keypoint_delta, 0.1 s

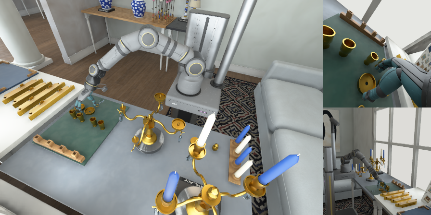R -373 616 602, 0 100 0, -76 0 -65, 66, tips 13 0 105, 20 78 105, 6 78 105. Base. Camera 656, 5 70 71, 100 -7 0

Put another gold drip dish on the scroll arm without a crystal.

R502516503496500497503500502t500499500i500500500m500500500 B500500500
